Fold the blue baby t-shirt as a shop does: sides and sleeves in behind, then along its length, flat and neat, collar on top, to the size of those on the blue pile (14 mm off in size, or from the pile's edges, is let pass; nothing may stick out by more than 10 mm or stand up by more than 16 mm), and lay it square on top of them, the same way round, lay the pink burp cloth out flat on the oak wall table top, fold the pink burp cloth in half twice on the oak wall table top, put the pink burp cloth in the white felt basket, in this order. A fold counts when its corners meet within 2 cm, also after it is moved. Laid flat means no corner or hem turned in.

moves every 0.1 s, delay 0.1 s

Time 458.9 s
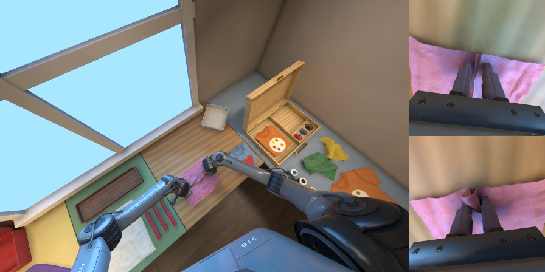C567 R507743291500600500564500423018e578649263 L470743261500600500436500577018e416634223 E475567

L499503499
hold
R501503499500500500495 L499503499500500500495
R501502499
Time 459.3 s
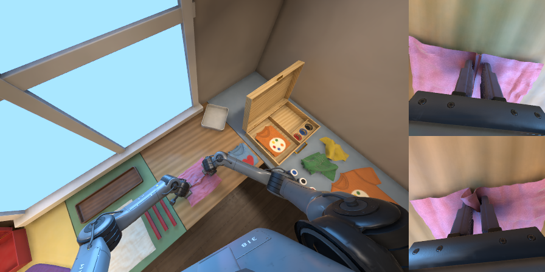C567 R507743291500600500564500423014e578649263 L470743261500600500436500577014e416634223 E475567

hold
hold
R501502499500500500493 L499503498500500500493
R501502499500500500493 L499502498500500500493
L499503499
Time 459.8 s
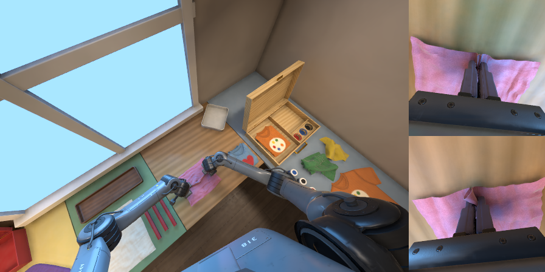C567 R507743291500600500564500423005e578649263 L470743261500600500436500577005e416634223 E475567

L499503499500500500495
hold
hold
hold
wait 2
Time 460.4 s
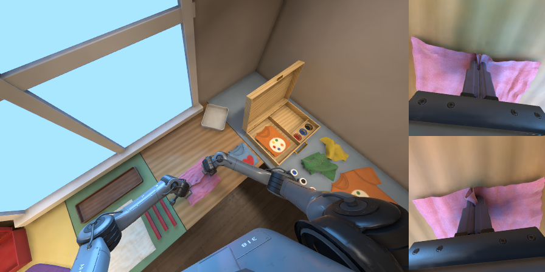C567 R507743291500600500564500423005e578649263 L470743261500600500436500577003e416634223 E475567

hold
hold
L499502499
hold
L499503499
hold
hold
hold
hold
hold
hold
hold
hold
hold
hold
L499502499
hold
L499503499
hold
hold
hold
hold
hold
hold
hold
hold
hold
hold
L499502499
hold
L499503499
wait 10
L499502499
hold
L499503499
hold
hold
hold
hold
L499502499
R501501500 L499501499
R501500500 L499500499
R501498499 L499499499
R500497499 L500497500
R500494500500500500495 L500494500
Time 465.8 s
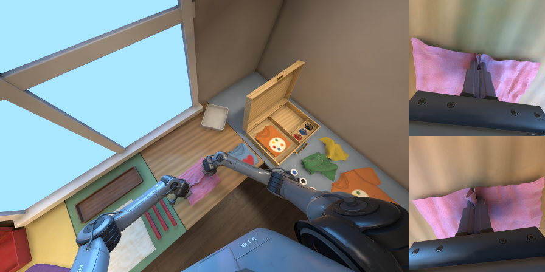C566 R507737285500600500563500423003e578644256 L469738254500600500436500577003e415629217 E475567

R499491501 L499491501
R499489502 L499489501
R499487502 L499487501
R500485503 L498485501
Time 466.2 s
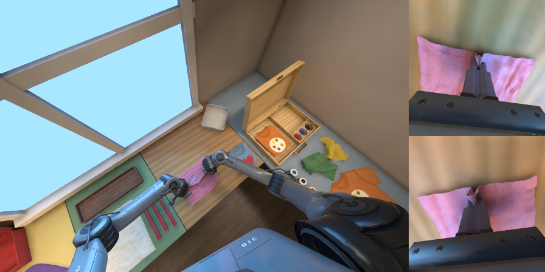C567 R507738292500600500564500423002e579649261 L470738261500600500436500577003e413633223 E475567

R499484503 L497483502
R498483503 L497483502
R498484502 L498484502
R499485502 L498485502
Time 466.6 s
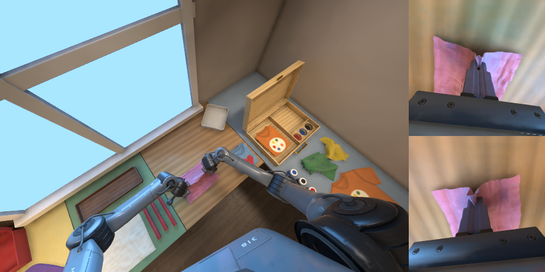C567 R506730293500600500564500423002e577650259 L469730262500600500436500577003e411631223 E475567

R499485503 L498485502
R497485503 L497485502
R497485503e485504487 L497486502
R497486503e482504481 L497486503
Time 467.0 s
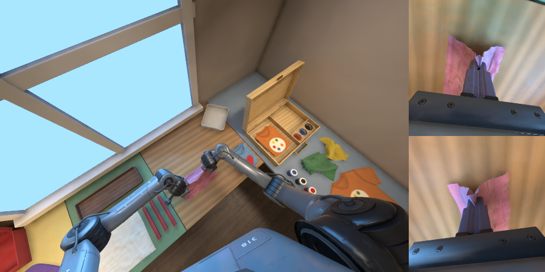C567 R505723294500600500564501423002e572652254 L468724262500600500436500577003e409629223 E475567

R498487503e481504479 L497486503
R497487503e481503481 L497487503
R498488503e481502483 L498489502
R498489503e483500486 L498489502
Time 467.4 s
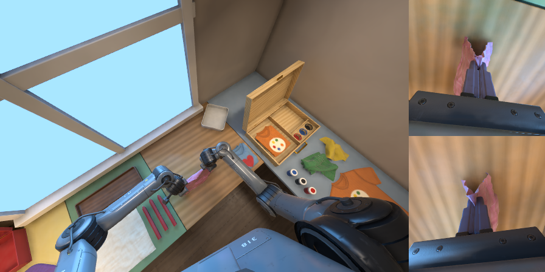C567 R504718295500600500564500423002e566653248 L467718264500600500436500577003e407627224 E475567

R498490502e485499487 L498490503
R498491502e488499489 L498492503e497492507
R499494502e491499492 L499494501e496491508
R500497501e495499496 L499496501
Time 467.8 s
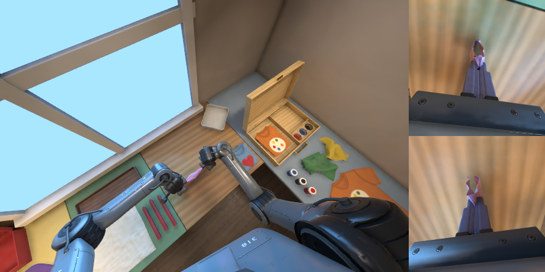C567 R503714296500600500564500423002e559653242 L466714265500600500436500577003e406625226 E475567

R500499500e498500498
Re500499499
hold
hold
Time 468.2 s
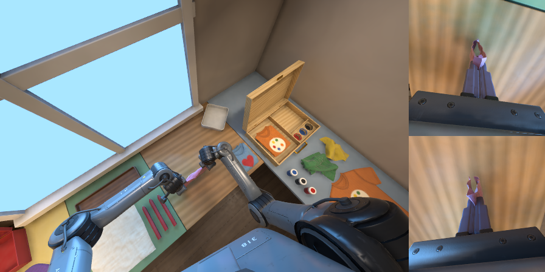C566 R503708290500600500563500423002e557648234 L465708259500600500436500577003e405619221 E475567

hold
hold
hold
hold
